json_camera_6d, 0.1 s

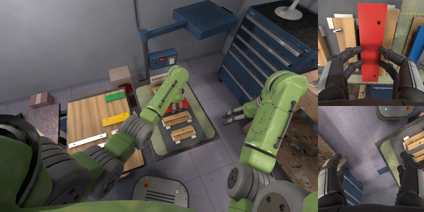R 374 73 634, 0 53 85, -99 -14 9, 126, tips 18 -74 147, 18 74 147, -18 74 147, -18 -74 147. L 84 -2 844, 0 53 85, -33 -80 50, 34, tips 19 23 145, 18 -26 146, -18 -26 146, -18 26 146. Base. Camera 781, 0 -53 -85
{"right": {"position": [0.374, 0.073, 0.634], "rotation": [-0.169, 0.836, -0.522, -0.986, -0.143, 0.090], "gripper": 0.126, "thumb": [0.018, -0.074, 0.147], "index": [0.018, 0.074, 0.147], "middle": [-0.018, 0.074, 0.147], "ring": [-0.018, -0.074, 0.147]}, "left": {"position": [0.084, -0.002, 0.844], "rotation": [-0.944, 0.279, -0.176, -0.330, -0.800, 0.501], "gripper": 0.034, "thumb": [0.019, 0.023, 0.145], "index": [0.018, -0.026, 0.146], "middle": [-0.018, -0.026, 0.146], "ring": [-0.018, 0.026, 0.146]}, "base": [0.000, 0.000, 0.000]}

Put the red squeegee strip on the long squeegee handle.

{"right": {"position": [0.374, 0.073, 0.634], "rotation": [-0.169, 0.836, -0.522, -0.986, -0.142, 0.091], "gripper": 0.126, "thumb": [0.018, -0.074, 0.147], "index": [0.018, 0.074, 0.147], "middle": [-0.018, 0.074, 0.147], "ring": [-0.018, -0.074, 0.147]}, "left": {"position": [0.084, 0.001, 0.848], "rotation": [-0.944, 0.280, -0.175, -0.330, -0.804, 0.495], "gripper": 0.019, "thumb": [0.019, 0.002, 0.137], "index": [0.018, 0.006, 0.132], "middle": [-0.018, 0.005, 0.132], "ring": [-0.018, -0.006, 0.132]}, "base": [0.000, 0.000, 0.000]}
